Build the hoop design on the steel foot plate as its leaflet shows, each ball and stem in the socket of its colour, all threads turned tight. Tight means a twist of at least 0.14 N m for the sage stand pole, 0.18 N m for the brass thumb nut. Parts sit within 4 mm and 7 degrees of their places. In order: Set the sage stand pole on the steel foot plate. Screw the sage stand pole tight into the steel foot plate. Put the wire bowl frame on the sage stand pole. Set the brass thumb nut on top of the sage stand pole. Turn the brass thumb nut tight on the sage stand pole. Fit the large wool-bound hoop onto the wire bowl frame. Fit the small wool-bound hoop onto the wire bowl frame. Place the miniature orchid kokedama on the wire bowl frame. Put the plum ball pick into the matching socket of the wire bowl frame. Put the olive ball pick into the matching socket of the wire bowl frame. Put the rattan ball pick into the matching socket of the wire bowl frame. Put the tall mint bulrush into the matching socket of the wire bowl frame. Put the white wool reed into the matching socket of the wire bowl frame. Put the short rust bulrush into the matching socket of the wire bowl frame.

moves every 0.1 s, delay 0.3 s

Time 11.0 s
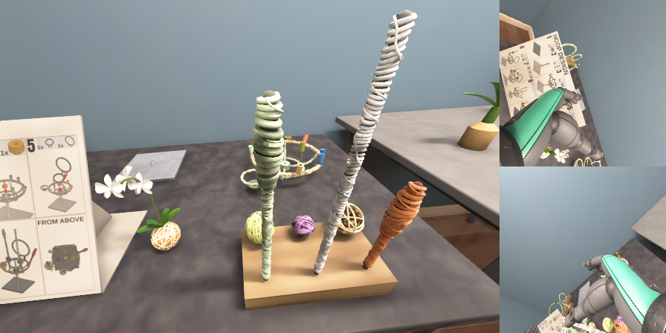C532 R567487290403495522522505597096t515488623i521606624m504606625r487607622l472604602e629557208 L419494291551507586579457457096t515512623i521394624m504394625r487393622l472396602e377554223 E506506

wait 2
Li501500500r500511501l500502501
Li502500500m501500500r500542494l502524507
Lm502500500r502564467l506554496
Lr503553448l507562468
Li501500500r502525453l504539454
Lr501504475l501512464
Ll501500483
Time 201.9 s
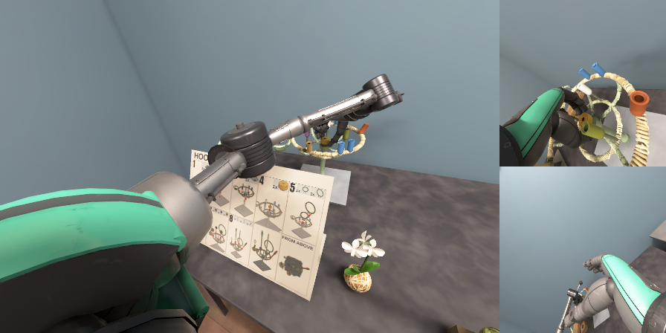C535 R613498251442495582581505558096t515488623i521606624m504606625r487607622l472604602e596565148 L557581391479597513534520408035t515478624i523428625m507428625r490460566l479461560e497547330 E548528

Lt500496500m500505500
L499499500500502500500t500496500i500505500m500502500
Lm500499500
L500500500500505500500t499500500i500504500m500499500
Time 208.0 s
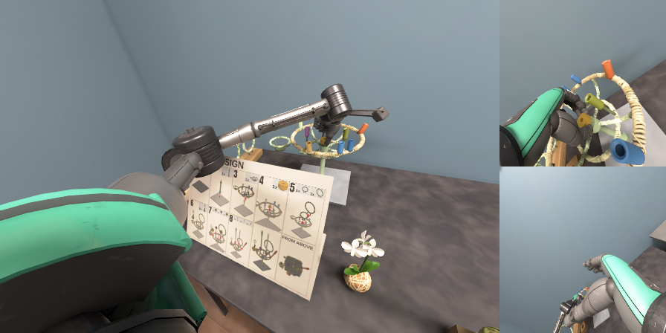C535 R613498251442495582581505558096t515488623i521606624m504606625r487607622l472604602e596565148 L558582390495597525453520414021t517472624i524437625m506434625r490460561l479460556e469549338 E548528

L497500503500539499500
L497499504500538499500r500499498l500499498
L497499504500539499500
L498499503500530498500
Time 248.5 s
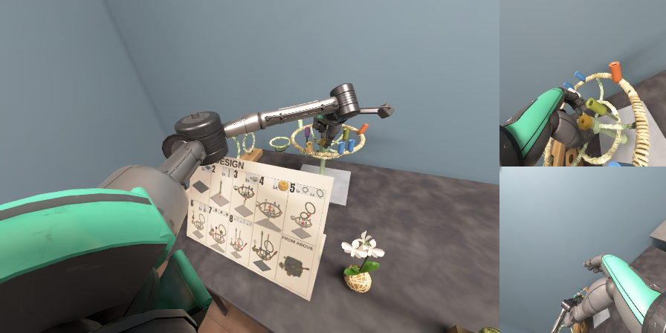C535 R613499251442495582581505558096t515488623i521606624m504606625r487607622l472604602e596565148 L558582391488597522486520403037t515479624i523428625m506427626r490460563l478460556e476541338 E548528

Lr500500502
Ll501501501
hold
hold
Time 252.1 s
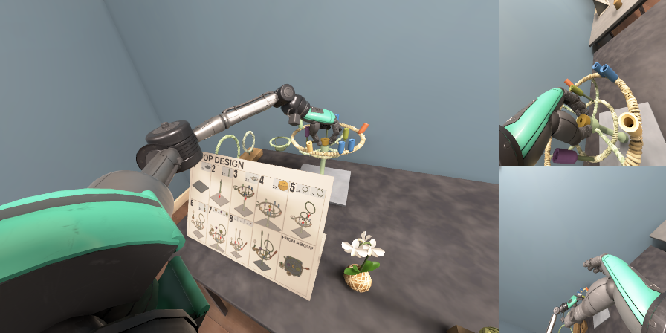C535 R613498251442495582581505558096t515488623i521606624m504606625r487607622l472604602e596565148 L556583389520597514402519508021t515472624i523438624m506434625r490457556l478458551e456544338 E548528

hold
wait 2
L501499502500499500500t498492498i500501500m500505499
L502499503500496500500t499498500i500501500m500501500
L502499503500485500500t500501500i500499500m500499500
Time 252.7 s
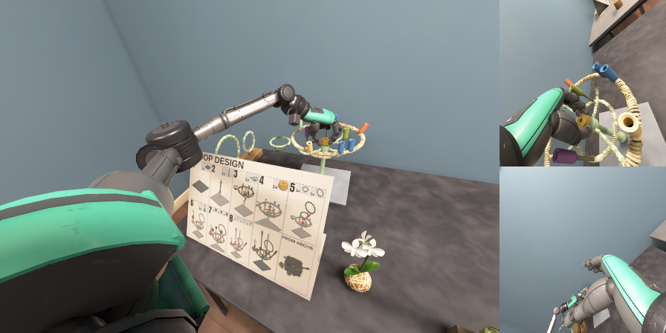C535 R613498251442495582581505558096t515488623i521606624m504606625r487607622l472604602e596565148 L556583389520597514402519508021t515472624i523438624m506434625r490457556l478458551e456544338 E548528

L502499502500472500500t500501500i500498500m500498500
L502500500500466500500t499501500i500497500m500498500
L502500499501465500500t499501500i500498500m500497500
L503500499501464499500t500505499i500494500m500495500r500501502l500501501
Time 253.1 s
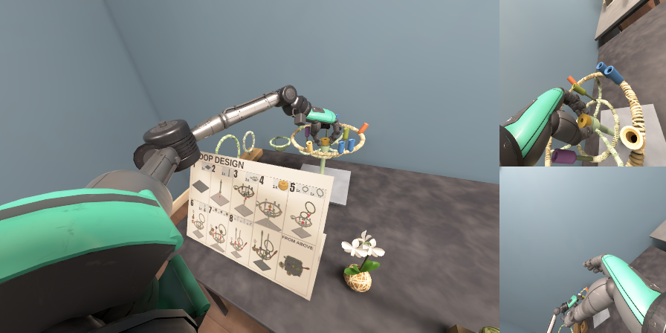C535 R613498251442495582581505558096t515488623i521606624m504606625r487607622l472604602e596565148 L557583390517597517402519493024t516474625i523437625m506433626r490457556l478458550e455543338 E548528

L504499499500462499500t501505499i500493500m500496499r501503503l501502505
L504499500500456500500i500495501m500498500r500501505l500501504
L503499501501449501500t500501500r500501503l501501506
L503499501501445501500r500499505
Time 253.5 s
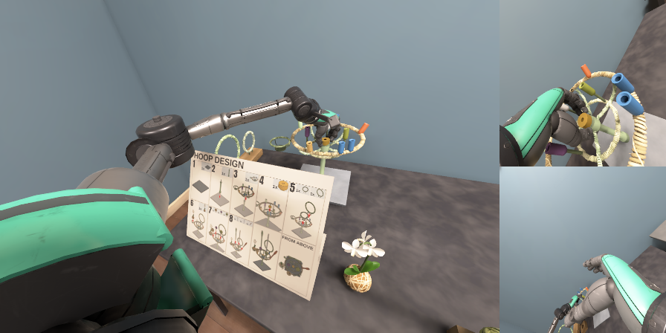C535 R613498251442495582581505558096t515488623i521606624m504606625r487607622l472604602e596565148 L557583390507597524419519445032t514477625i523432625m506429626r490458557l478459551e453540338 E548528

L502500502501445501500t500499500r500501505l501501504e565498492
L501501502500448501500r500501505
L501500501500452501500
L500501499500465501500i501499500l500500501
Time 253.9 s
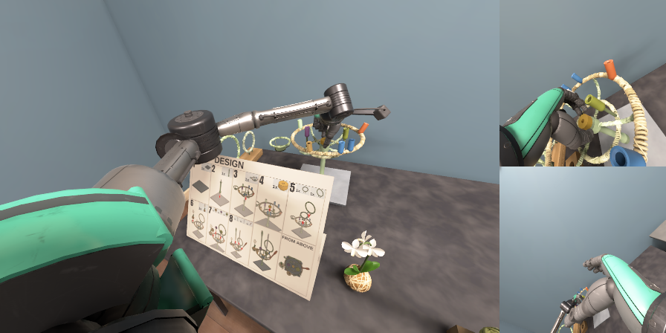C535 R613498251442495582581505558096t515488623i521606624m504606625r487607622l472604602e596565148 L558582391490597522476520405037t515480624i523428626m506428625r490459562l479460557e469540339 E548528

L500501498500484501500
hold
L498500499
hold
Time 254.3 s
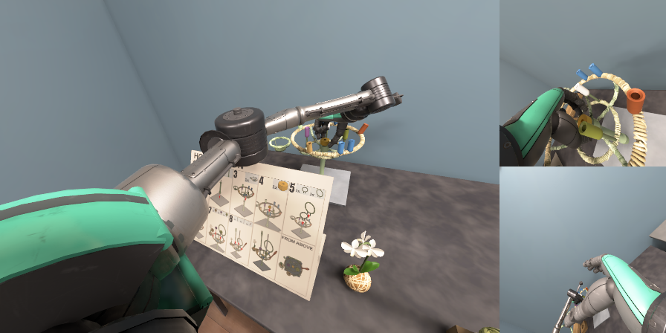C535 R613499251442495582581505558096t515488623i521606624m504606625r487607622l472604602e596565148 L557582392479597514533520408036t515479624i524428626m506428626r490460566l479461559e494540332 E548528

Li500502500m501501500
Lt500496500i500506500m501505500
hold
L500500500500501500500t500496500i500506500m500506500
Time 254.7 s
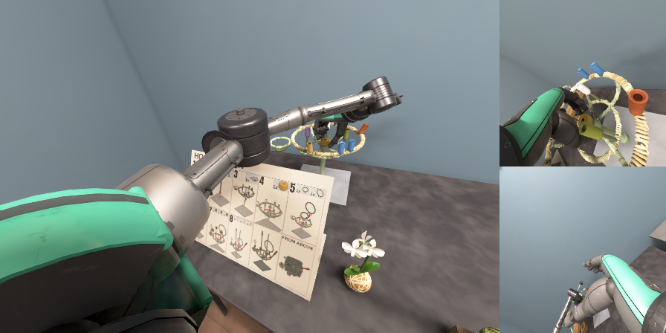C535 R613499251442495582581505558096t515488623i521606624m504606625r487607622l472604602e596565148 L557583392479597513534520408036t515479624i524427626m506428626r490460566l478461560e496541331 E548528

L500500500500502500500t500501500i500502500m500503500
Lt500497499i499502499m500502499r500500499l500500499
L500499500500502500500t501492498i499503498m499503498r500500497l500500497
L500499499500514500500t500493499i499502499m499502499l501500497
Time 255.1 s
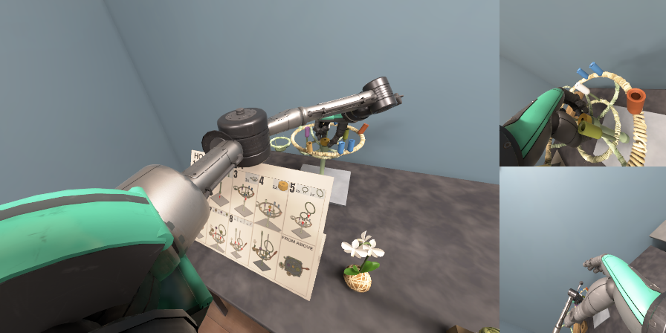C535 R613499251442495582581505558096t515488623i521606624m504606625r487607622l472604602e596565148 L557583391479597514533520408028t515476624i524434626m507433626r490460566l478461560e496541331 E548528

L499499499500533500500t500495500i500502500r500500497e454496519
L498499498500546500500m500503499r500500497l501499498
L497499498500552500500t500494499i500502500l500500498
L497499498499555500500t499494499m500503499r500500497l500500498
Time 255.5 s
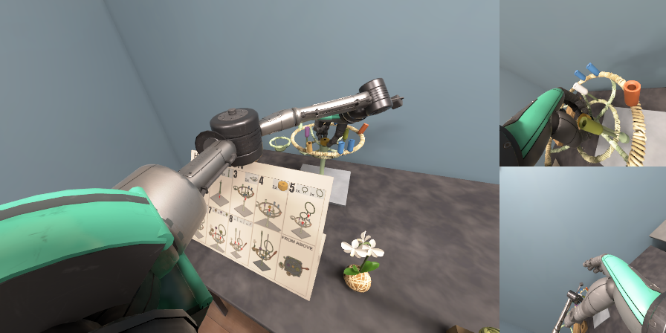C535 R613499251442495582581505558096t515488623i521606624m504606625r487607622l472604602e596565148 L557583391481597517518520404025t515475624i523436624m506434625r490460563l479461557e492541333 E548528

L496500498499555500500t498492498i500502499m500504499r500500497l500500498e441500501
L496500499499550499500t497491497i500503499l501499498e455497498
L497499500500543498500t497491497m500505498r500499498l501499498e472497498
L497499501500539498500r500499498l500499498
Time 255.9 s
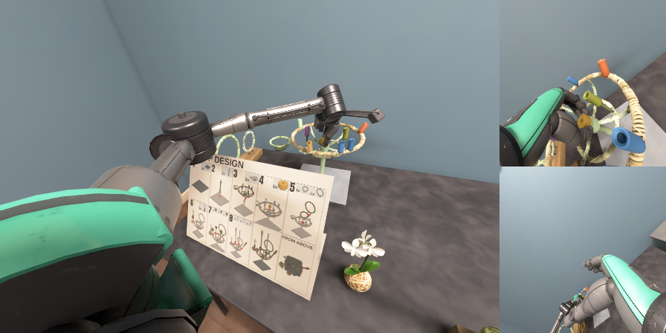C535 R613498251442495582581505558096t515488623i521606624m504606625r487607622l472604602e596565148 L558583390496597525446519418022t517473624i523438625m506435625r490460560l479460555e466540339 E548528

L497499501499537499500t498490498i499505499m500507498
L498499502499535499500r500499498
L498499502500535499500i499504499l500499499
L499499501500528498500
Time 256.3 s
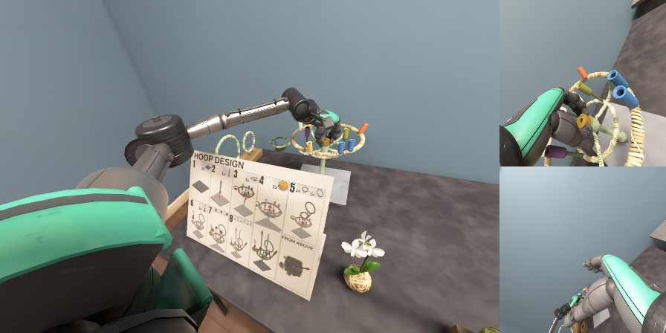C535 R613499251442495582581505558096t515488623i521606624m504606625r487607622l472604602e596565148 L557583390512597522408519465021t516472623i524438624m506435625r490459558l479459552e453540338 E548528

L500499501500515498500t498489497r499498499
hold
hold
hold
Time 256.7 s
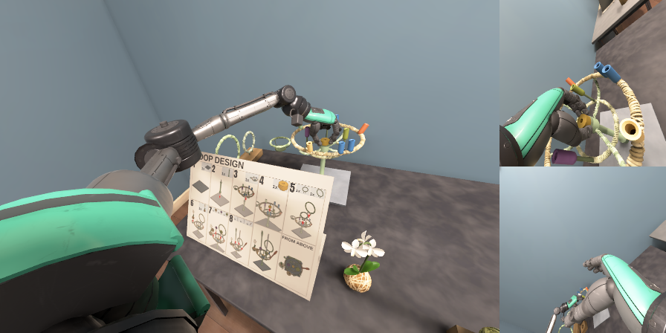C535 R613498251442495582581505558096t515488623i521606624m504606625r487607622l472604602e596565148 L557583390520597515402520506021t516473624i523439624m506435625r490459556l478458551e456543338 E548528

L501499501500499500500t498495499i500502500m500503499
L501499501500496500500t500499500i500499500m500501500
L501499501500484500500t500501500m500499500
L501499501500472500500t500501500i500498500m500498500
L501499499500467500500t500502500i500498500m500497500
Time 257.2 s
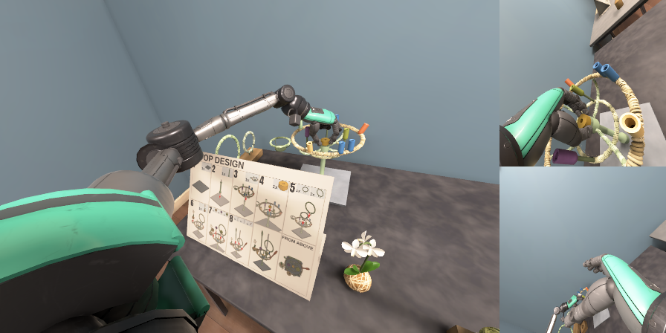C535 R613498251442495582581505558096t515488623i521606624m504606625r487607622l472604602e596565148 L557583390521597515402520507021t516473624i523439625m506435625r490457556l478458551e457544338 E548528

L501500499500466500500t500502500i500497500m500497500
L502500500500464500500t500505500i500492500m500494500r500502504l501502502e506505501
L502499501500460500500t499503500i500490500r500501504l500501502
L502499502500455500500i500493501m500497500r500502507l501502506
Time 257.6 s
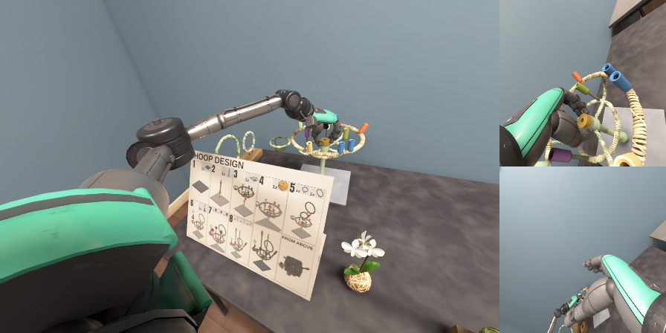C535 R613498251442495582581505558096t515488623i521606624m504606625r487607622l472604602e596565148 L557583390514597520405519475026t516476624i524437625m506433625r490457556l478458551e452541338 E548528

L502498502501452500500i500498501l500500504
L502499502500452500500r500500504l500501502
L502499501500464500500i500501500r500500502l500500502
L501500500500482501500r500500502
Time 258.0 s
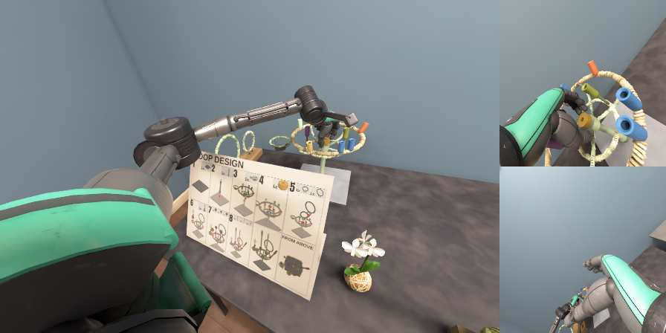C535 R613498251442495582581505558096t515488623i521606624m504606625r487607622l472604602e596565148 L557582390501597524434519427037t515479624i524427625m506427625r490459560l478460554e458542338 E548528

Lr500500502
Lr500500502l500500502
hold
hold
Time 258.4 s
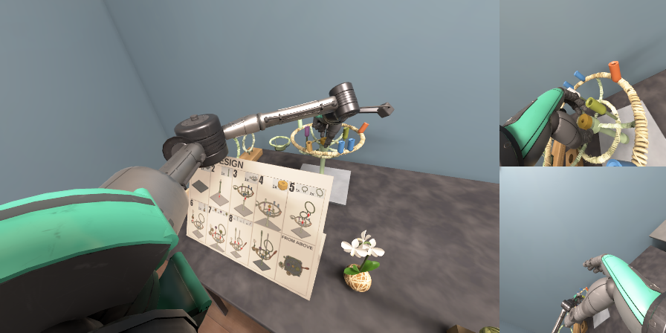C535 R613498251442495582581505558096t515488623i521606624m504606625r487607622l472604602e596565148 L557582391490597522478520405037t515479624i524428626m506427625r490459564l478460557e472543338 E548528

Lt500497500i500504500m500504500l501501501
L500500500500501500500t500491500i500510500m500509500
L499499500500502500500t500488500i500512500m500512500
L499499500500502500500t500498500i500506500m500505500
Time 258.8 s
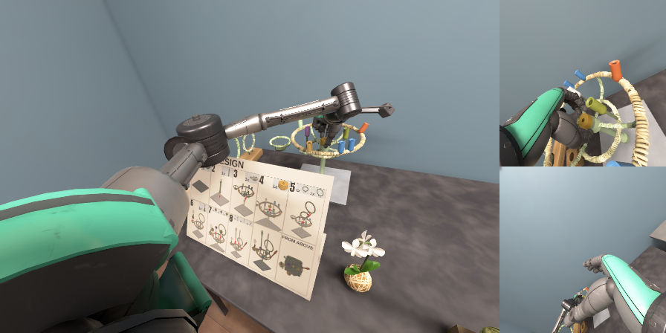C535 R613498251442495582581505558096t515488623i521606624m504606625r487607622l472604602e596565148 L557582391489597522478520404037t515479624i524428626m506427625r490459566l478460559e473543338 E548528

L499500500500502500500t500499499i500503499
L500500500500502500500t501482495i499508497m500508496r500500498l500499499
Lt503465487i497516494m500515493r500500497l501500497
L499499500500502500500t505455479i496522491m499521489
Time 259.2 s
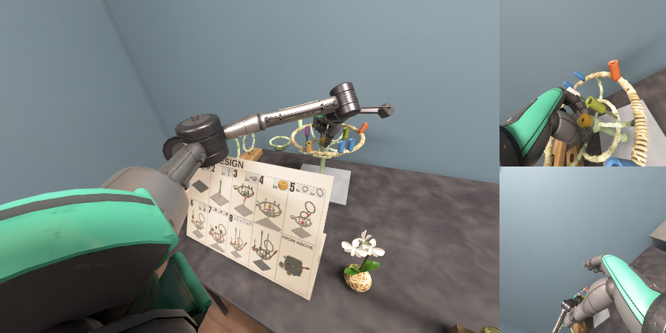C535 R613498251442495582581505558096t515488623i521606624m504606625r487607622l472604602e596565148 L557582391490597522476520405024t515475625i524437626m506436626r490459566l479461560e472543338 E548528

L499499500500505500500r500500497l501500497
L499499501501509500500r500500497l501500497
L499499501501513500500i498523490
L498499501500516500500r500500497l500500498
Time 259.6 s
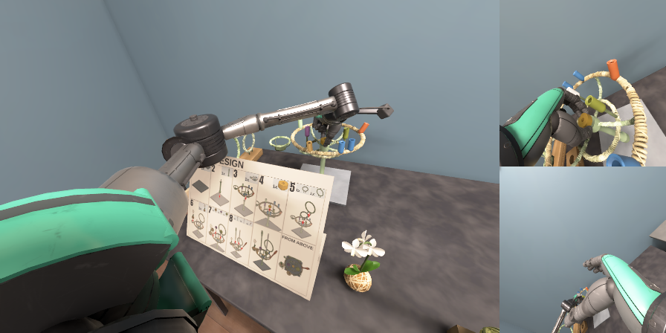C535 R613498251442495582581505558096t515488623i521606624m504606625r487607622l472604602e596565148 L557582391490597523473519406021t516473624i523437625m506437625r490460564l479461558e471543338 E548528

L499499501500517499500
L499499501501517499500t502459480m502518490r500499497l500500498
L499499501501517499500
L500498501501516499500t501460481m502517491r500499498l500499498
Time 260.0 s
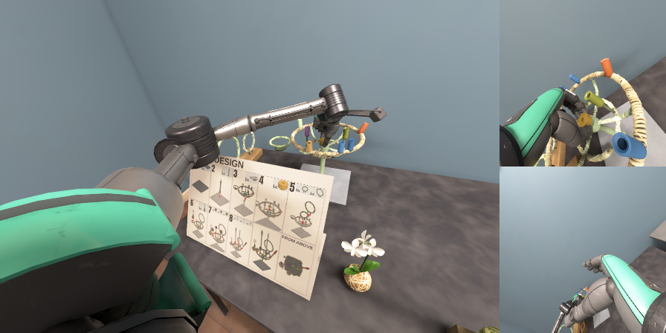C535 R613498251442495582581505558096t515488623i521606624m504606625r487607622l472604602e596565148 L557582391494597524457519412020t517472624i521436626m503438625r490460561l479461555e466543339 E548528

L500498501501510499500
Lt500461482i499523491r500499498
L500499501501501500500
Lt500462483i498522492m501517492l500499499
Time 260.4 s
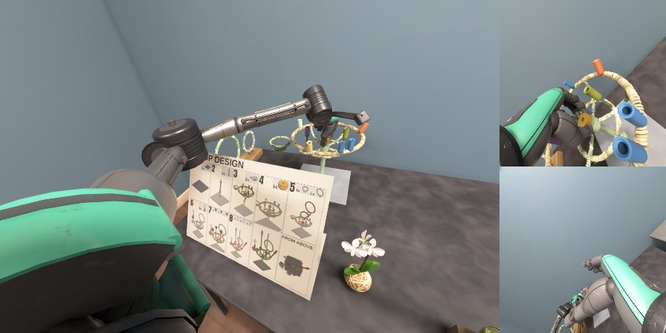C535 R613498251442495582581505558096t515488623i521606624m504606625r487607622l472604602e596565148 L557582391500597524438519424020t517472624i521436625m504438625r490459558l479461553e459544339 E548528

Li496520492m501517492r499499499
L501499501500501499500t502464485i496519493m501516492
L500499501500507499500t503466486i497518493m500516492l500499500
L500499500500514500500m499515492
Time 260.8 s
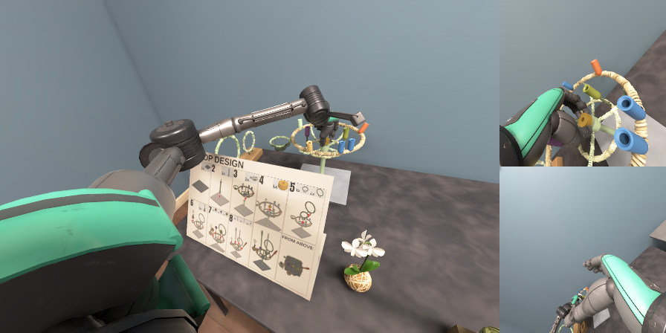C535 R613498251442495582581505558096t515488623i521606624m504606625r487607622l472604602e596565148 L557582391501597525435519427020t514472624i525438625m505438625r490458556l478460552e458544339 E548528

L499499500500517500500t504467487i498516494m498515493e489496499
L499499501500517500500t504468488
L499499501501517500500
L499499501501517499500
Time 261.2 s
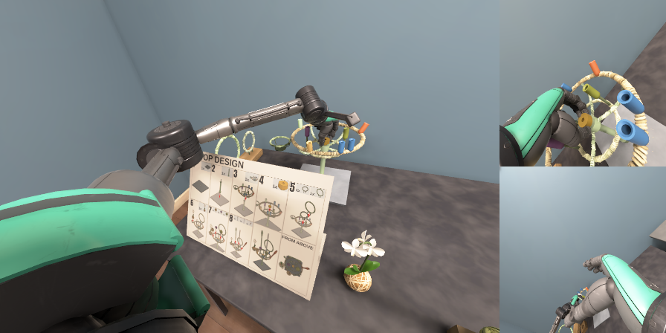C535 R613498251442495582581505558096t515488623i521606624m504606625r487607622l472604602e596565148 L557582390503597524428519433020t512473624i524438625m507437625r490457556l478458551e456544338 E548528

L499499501500517499500t505469488m500514493
L499499501500516499500t505468488
L500499501500511499500
Lt505466486i496517493m500515493
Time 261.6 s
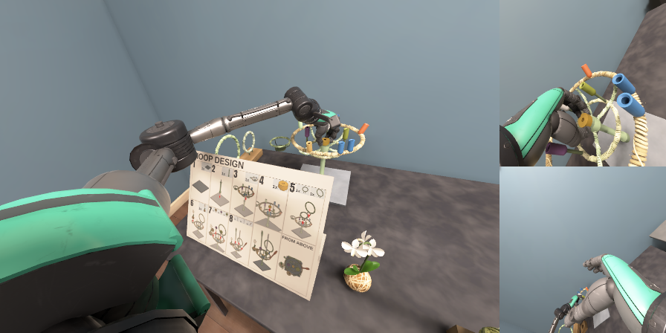C535 R613498251442495582581505558096t515488623i521606624m504606625r487607622l472604602e596565148 L557583391509597523414519453020t512473624i525438625m505437625r489457556l478458551e453543338 E548528

L500499500500501500500
hold
Lt505468488i497517494m499514494
Lt504474491i498514495m500511495
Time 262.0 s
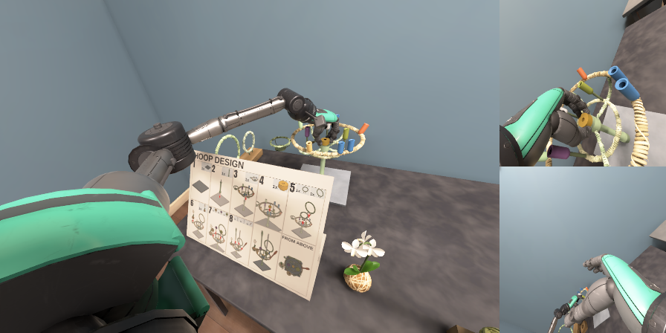C535 R613498251442495582581505558096t515488623i521606624m504606625r487607622l472604602e596565148 L557583391513597521408520467020t513473624i525438626m506437625r489457556l478458551e452544338 E548528

hold
L500499500500504500500i497514495
L500499500500510500500
L500499500500514499500
L500499500500516499500t503473491m499512495
L500499500500516500500t503472490i497516494
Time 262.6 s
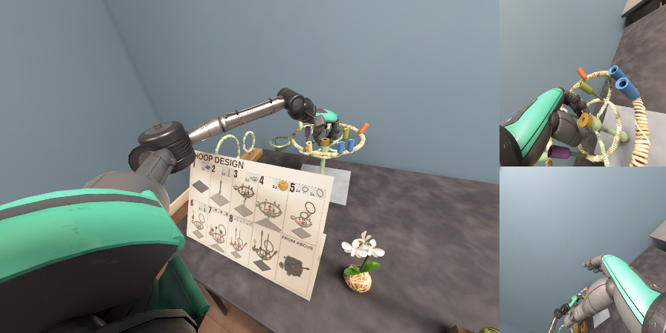C535 R613498251442495582581505558096t515488623i521606624m504606625r487607622l472604602e596565148 L557583391513597521407519469021t515473624i525438626m507437625r489457556l478458551e452544338 E548528

L500499500500516500500m499512494
L500499500500516499500
L499499500500517499500
L500499499500513499500t501471490
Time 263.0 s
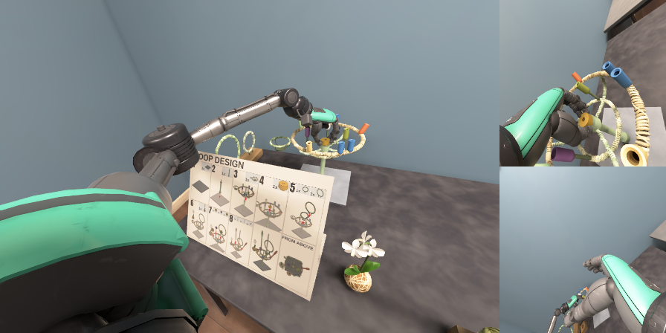C535 R613498251442495582581505558096t515488623i521606624m504606625r487607622l472604602e596565148 L557583391517597517402519490021t516473624i524437626m507437625r489457556l478458551e454545338 E548528

L500499499
L500499499500502500500t501467487i497519493m499513494
Lt502463485i497521492m499515493
Lt502460482i497523491m499517492
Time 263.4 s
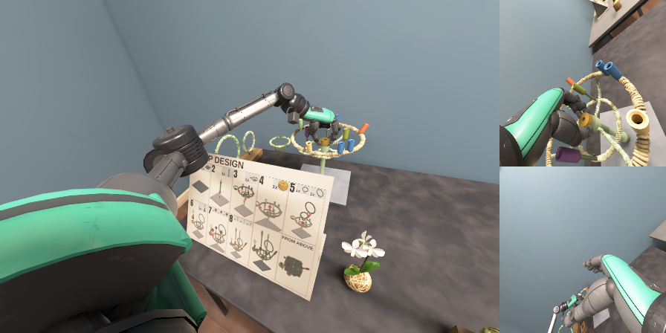C535 R613498251442495582581505558096t515488623i521606624m504606625r487607622l472604602e596565148 L557583391521597513403520511021t517473624i524437626m506438625r489457556l478458551e459547338 E548528

Lt501479493i498512496m500509496
Lt500501500i499500500m501500500
Li499499500m501499500
Lt500501500i500498500m501498500
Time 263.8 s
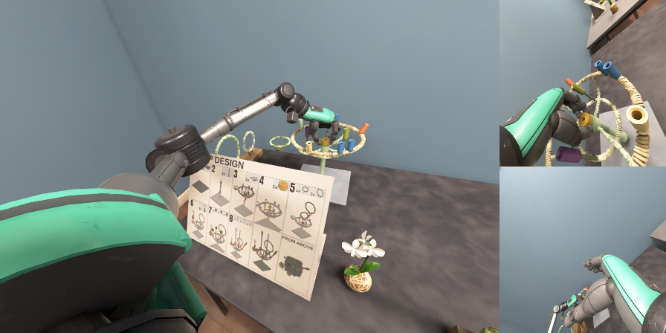C535 R613498251442495582581505558096t515488623i521606624m504606625r487607622l472604602e596565148 L557583391521597512403519513020t517473624i524437626m505438625r489457556l478458551e460547338 E548528

Lt500501500i500498500m500498500
Lt500502500i499497500m500497500
Lt499506500i500492500m500491500r500500503l501502502
Lr500501504l500501502
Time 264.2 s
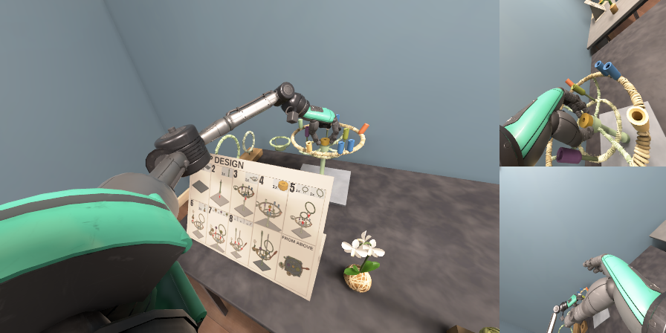C535 R613498251442495582581505558096t515488623i521606624m504606625r487607622l472604602e596565148 L557582391521597513403519513025t517476625i524435626m506436625r489457556l478458551e460547338 E548528

Lt499503500r500502507l501502506
Lt499499500l500500504
Lr500499504l501501502
Lr500500502l500500502
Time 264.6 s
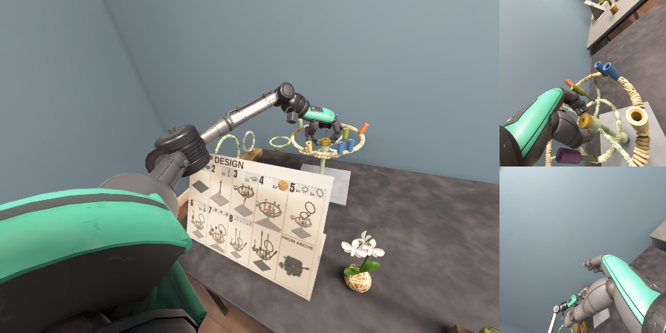C535 R613498251442495582581505558096t515488623i521606624m504606625r487607622l472604602e596565148 L557582391521597512403520513037t516480625i524428626m506429625r490458558l478460553e460547338 E548528

Lr500500502
hold
Ll501500502
Lr500501501
hold
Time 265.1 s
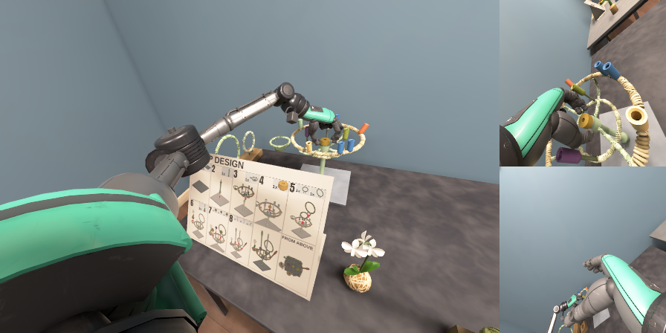C535 R613498251442495582581505558096t515488623i521606624m504606625r487607622l472604602e596565148 L557582391521597513403520513038t516480625i524427626m506427625r490459565l478460559e460547338 E548528

L500499500
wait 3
L499500500501485500500t499499500i500501500m500501500e485492500
L500500500501470501500
L500500498500464500500
L501500497500463500500
L502500498501463500500e501503500
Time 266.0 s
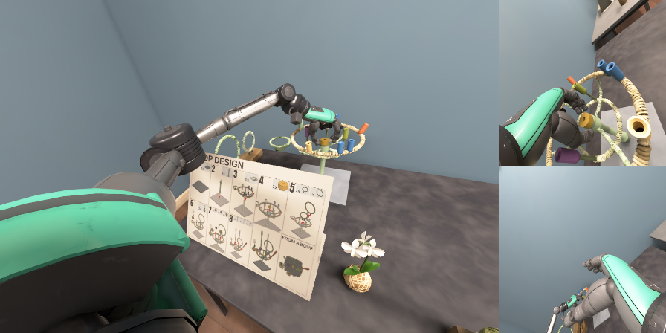C535 R613498251442495582581505558096t515488623i521606624m504606625r487607622l472604602e596565148 L556583391518597516402519499037t515479625i524427626m506427625r490460566l479460559e457546338 E548528

L502500499501460500500e513511501
L502501500501456500500
L501498501502467500500
L501498500
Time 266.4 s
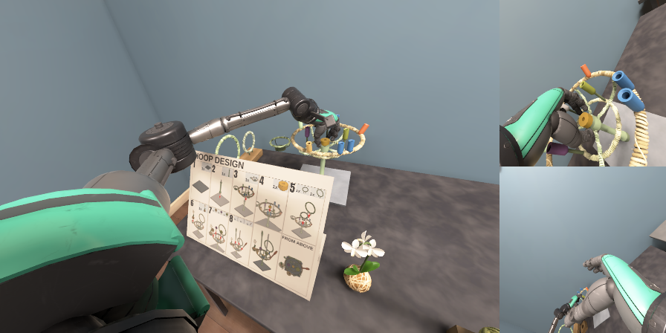C535 R613499251442495582581505558096t515488623i521606624m504606625r487607622l472604602e596565148 L557583391507597523416519448036t515479625i524428626m506428625r490460566l479460559e453544338 E548528

L500500500500497500500
hold
L499500499
hold
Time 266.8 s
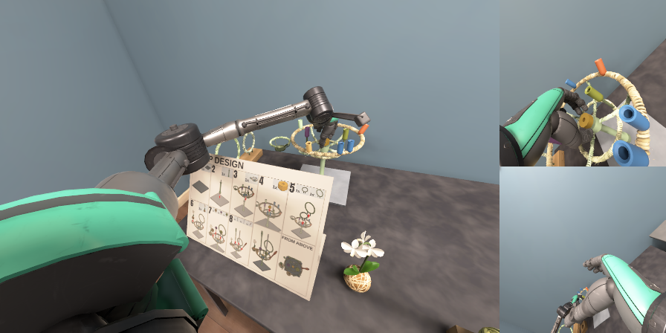C535 R613499251442495582581505558096t515488623i521606624m504606625r487607622l472604602e596566148 L557583391499597526441520422036t515479625i524428626m506428625r490460566l479460559e460546339 E548528

Lt500498500i500504500m500502500
Lt500492500i500510500m500507500
L500500500500501501500t500488500i500512499m500512500
L500500500500502501500t500489500i500508499m500511500
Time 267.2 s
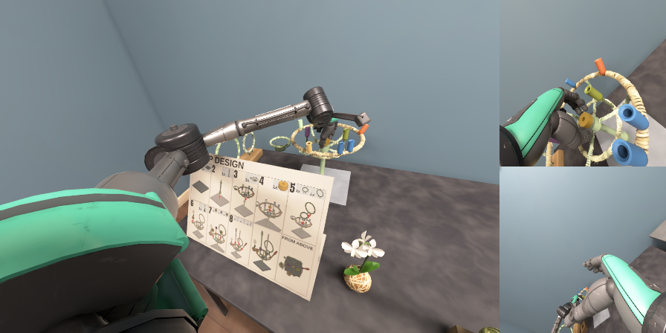C535 R613499251442495582581505558096t515488623i521606624m504606625r487607622l472604602e596566148 L557583391499597525441520422036t515479625i524428626m506428625r490460566l479460559e460546338 E548528

L500500500500502500500t500501499i499502499m500506499
Lt502485496i498509498m500505497r500500499
L500500500500502500500t504470488i497516494m500512493r500500497l500500498
Lt506457480i497522491m499518490
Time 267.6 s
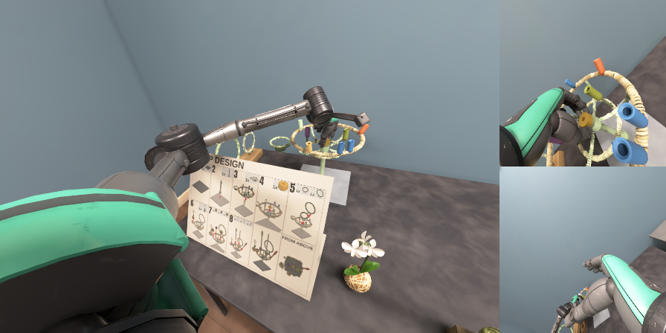C535 R613499251442495582581505558096t515488623i521606624m504606625r487607622l472604602e596566148 L557583391499597525439519423023t514474626i525436626m506436627r490460566l479460559e460546339 E548528

L500499500500502500500t506456478i496524490m499519490r500500497l501500497
L500499500500505499500m499519490r500500497
L500499500501508499500l501499498
L499499501501512500500t507459480m500519491r500500497l500500498
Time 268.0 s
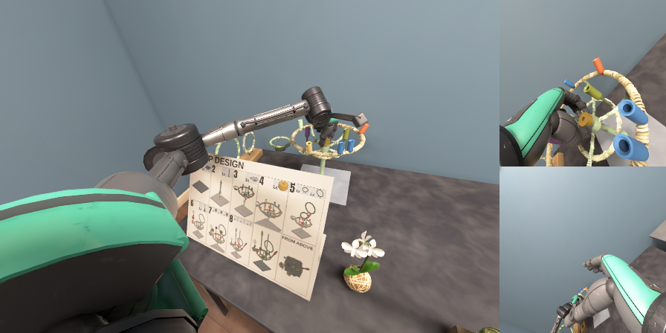C535 R613499251442495582581505558096t515488623i521606624m504606625r487607622l472604602e596566148 L557583391499597525438519424020t514472624i525437626m506437625r490460563l478460558e459546338 E548528

L499499501500515500500t506461481m500518491l500500498
L500499500500517500500t505463483i499524491m500517492r500499497l500500498
L500499500500517499500t502464484i499523491m500515493r500499497l500499498
L500499500500517499500t500465485m501513493l500499498
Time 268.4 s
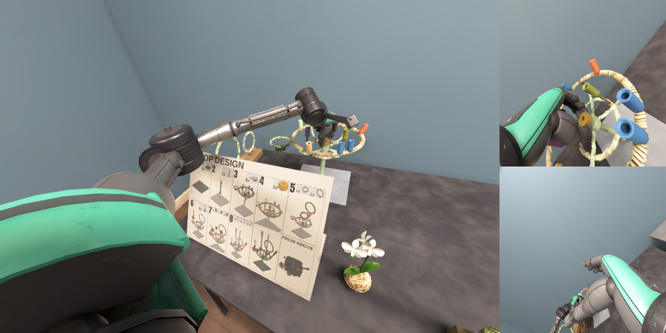C535 R613499251442495582581505558096t515488623i521606624m504606625r487607622l472604602e596566148 L557583391503597525428519434020t516471624i521436626m505438625r490460560l479460555e457546338 E548528

L501499499500517499500t499467486i497521492m501512494r500499498l500499498
L501499499501512499500t498468487
Lt498469488m500511495r500499499l500499499
Lt498470488i497520493r500498499
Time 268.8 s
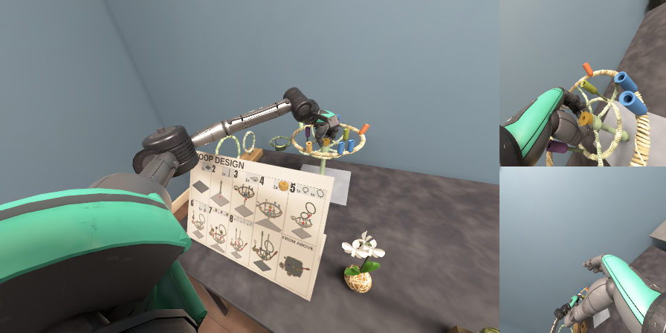C535 R613499251442495582581505558096t515488623i521606624m504606625r487607622l472604602e596566148 L556583391509597523414519453019t518471624i523435626m505438625r490459557l478459552e453546338 E548528

Lt497470488
L501499498500501500500
L501499499500504500500t497469488
L501499499500508500500i497521492
L501499499500510500500
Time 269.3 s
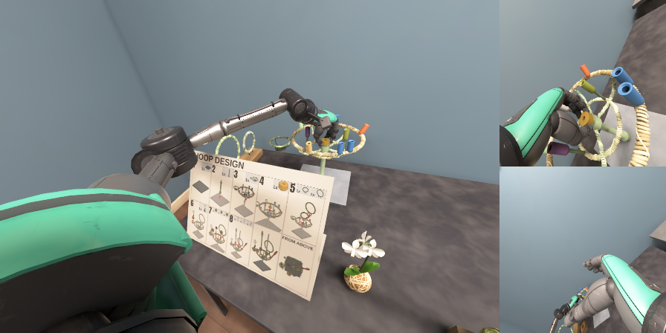C535 R613499251442495582581505558096t515488623i521606624m504606625r487607622l472604602e596566148 L556583391511597523411520459019t517471624i524436626m505438625r490457556l478458551e452546338 E548528

L501499499500511499500
L501499498500508499500
hold
hold
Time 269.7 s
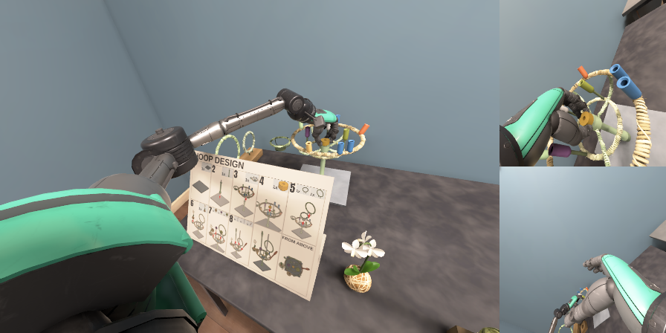C535 R613499251442495582581505558096t515488623i521606624m504606625r487607622l472604602e596566148 L556583391513597521407519469019t517472624i525436626m505439625r490457556l478458551e453547338 E548528

L501500498500505500500t496469487i496520492
L501500498500508500500
L501499498500510500500
L501499498500510500500e503498501
